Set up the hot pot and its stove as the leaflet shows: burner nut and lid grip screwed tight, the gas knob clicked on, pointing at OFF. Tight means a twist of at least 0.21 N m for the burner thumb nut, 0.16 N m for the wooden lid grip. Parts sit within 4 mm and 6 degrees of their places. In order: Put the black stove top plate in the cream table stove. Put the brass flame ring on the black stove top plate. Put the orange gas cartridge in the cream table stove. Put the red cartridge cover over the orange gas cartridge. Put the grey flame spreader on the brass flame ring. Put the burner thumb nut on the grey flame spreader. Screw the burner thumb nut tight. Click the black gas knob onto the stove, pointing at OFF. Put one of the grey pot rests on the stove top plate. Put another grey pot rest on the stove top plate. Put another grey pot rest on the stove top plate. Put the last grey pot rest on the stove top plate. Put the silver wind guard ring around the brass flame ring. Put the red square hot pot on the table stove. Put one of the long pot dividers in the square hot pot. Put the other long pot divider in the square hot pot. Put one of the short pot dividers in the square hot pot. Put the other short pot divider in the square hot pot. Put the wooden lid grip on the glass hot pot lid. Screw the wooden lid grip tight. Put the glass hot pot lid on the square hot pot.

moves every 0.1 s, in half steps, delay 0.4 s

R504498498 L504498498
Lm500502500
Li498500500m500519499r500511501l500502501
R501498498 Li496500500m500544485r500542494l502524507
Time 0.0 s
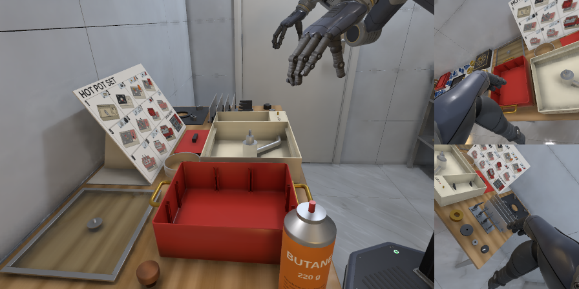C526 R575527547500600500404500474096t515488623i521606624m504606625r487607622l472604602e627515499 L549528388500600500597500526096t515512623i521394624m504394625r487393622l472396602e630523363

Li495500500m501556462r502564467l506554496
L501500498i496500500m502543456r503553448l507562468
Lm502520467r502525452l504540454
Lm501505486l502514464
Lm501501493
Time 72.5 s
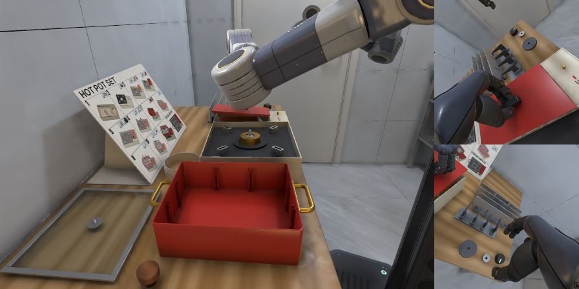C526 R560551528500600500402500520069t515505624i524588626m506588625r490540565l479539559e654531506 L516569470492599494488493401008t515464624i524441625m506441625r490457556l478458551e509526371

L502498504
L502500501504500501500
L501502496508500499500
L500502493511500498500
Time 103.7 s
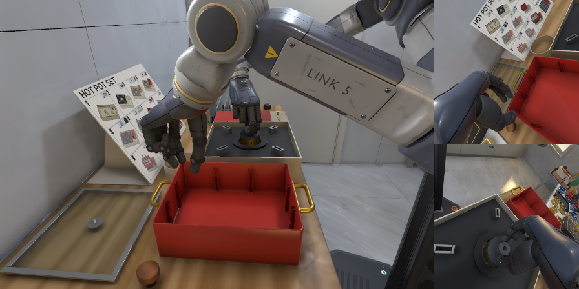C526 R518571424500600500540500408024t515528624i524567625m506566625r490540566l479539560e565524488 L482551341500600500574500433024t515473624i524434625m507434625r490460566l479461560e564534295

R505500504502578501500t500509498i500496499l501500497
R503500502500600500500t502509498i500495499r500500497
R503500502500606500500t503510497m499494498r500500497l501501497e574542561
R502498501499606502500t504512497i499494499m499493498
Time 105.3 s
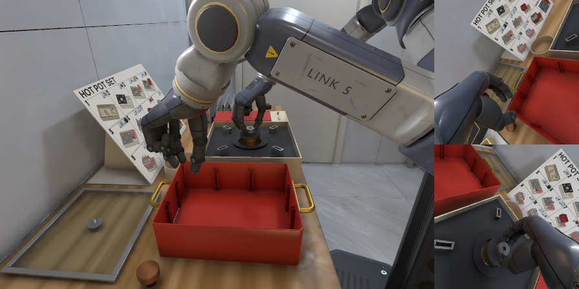C526 R518571424501600500400501492019t515530624i524565625m506563625r491541557l479541552e584545487 L482551341500600500574500433024t515473624i524434625m507434625r490460566l479461560e564533295

R502498501502542501500
hold
hold
R500498503501500498500
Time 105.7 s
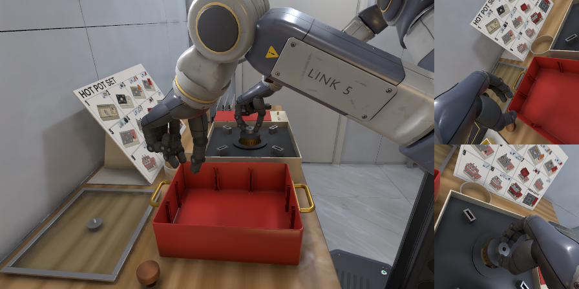C526 R519571424500600500428500570019t514529624i524564625m506562625r490543556l478542551e574546470 L482551341500600500574500433024t515473624i524434625m507434625r490460566l479461560e564534295

hold
hold
Rt505515496e492490507
Re484480515
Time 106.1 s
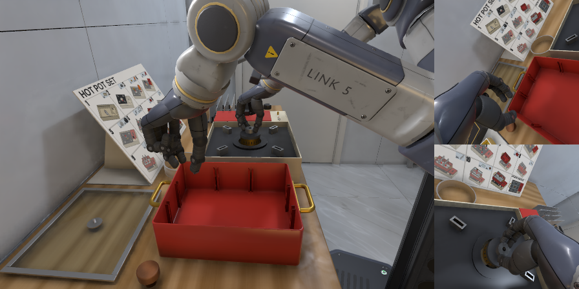C526 R519571424500600500431500573019t514529624i524564625m506562625r490543556l478542551e573546468 L482551341500600500574500433024t515473624i524434625m507434625r490460566l479461560e564534295

Re480474517
hold
Re492490507
hold
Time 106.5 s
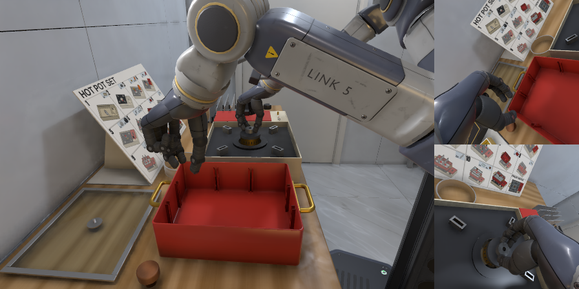C526 R519571424500600500432500573019t515529624i524564625m506562625r490543556l478542551e572544470 L482551341500600500574500433024t515473624i524434625m507434625r490460566l479461560e564534295

hold
Rt503512497i499495499m500497499
R499498502500500500500t501505499i499498500m500499500
Rt500499500i500501500m500501500
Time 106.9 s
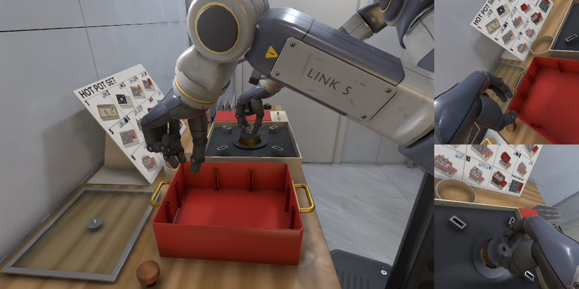C526 R519571424500600500432500573020t515529624i524564625m506562625r490543556l478542551e570542472 L482551341500600500574500433024t515473624i524434625m507434625r490460566l479461560e564534295

Rt500498500i500502500m500502500
Rt501497500i500503500m500503500
Rt501497500i500505500m500504500
Ri500503500
hold
R504500501500496500500m500503500r500498502l500499501
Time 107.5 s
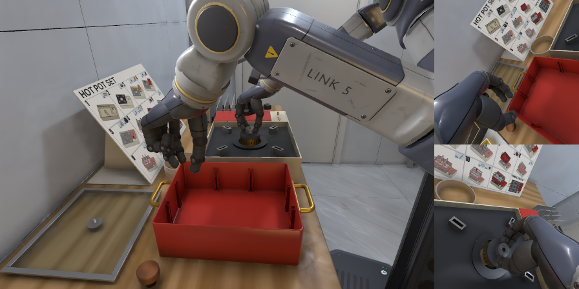C526 R518571424500600500432500573026t515525624i524567625m506565625r490543556l478542551e570542472 L482551341500600500574500433024t515473624i524434625m507434625r490460566l479461560e564534295

R504500501500464500500r500499504l500499503
R502500501500422500500r500497504l501497504e533494570
R503498502500402500500i500501500r500499506l501499506
R504498501498396499500r500499503l500500504e550484590
